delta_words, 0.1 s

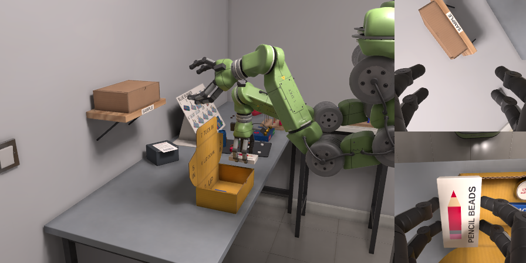R 174 538 1312, 2 100 6, -40 6 -91, 48, tips 19 -32 146, 18 32 146, -18 32 146, -18 -32 146. L -8 212 1124, -80 34 49, -6 77 -64, 92, tips 18 54 147, 18 -54 146, -18 -54 147, -18 53 147. Base. Camera 1525, -1 31 95, 100 2 0

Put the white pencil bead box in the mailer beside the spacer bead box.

R left 28 down 12 near 43 tipnear 3 tipleft 1 close 15t500505499i500493498m500493498r500508499 L close 1t500501500i500500500m500500500r500500500 B500500500
